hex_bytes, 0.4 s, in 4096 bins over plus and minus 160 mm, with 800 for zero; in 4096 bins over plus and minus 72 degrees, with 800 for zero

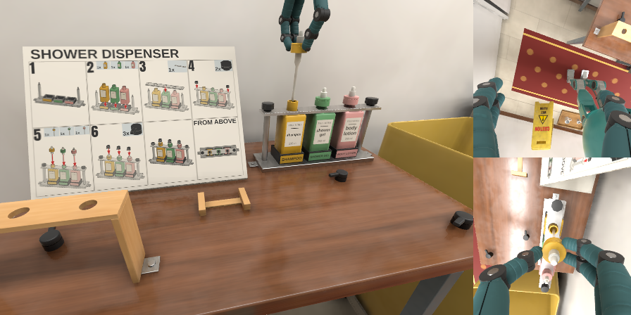R 127 -9 487, 0 100 1, -37 -1 93, 24, tips 0 -20 145, 12 21 146, -12 21 146. L -445 -87 -54, 0 100 0, 89 0 45, 126, tips 0 75 145, 12 -74 147, -12 -74 147. Base. Head -27 27. Camera 264, 0 45 89, 100 0 0

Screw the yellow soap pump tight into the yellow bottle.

7FC805921800800800ECC800800800800800800800800800800800800800800800000800800800800800800800800800800800800800800
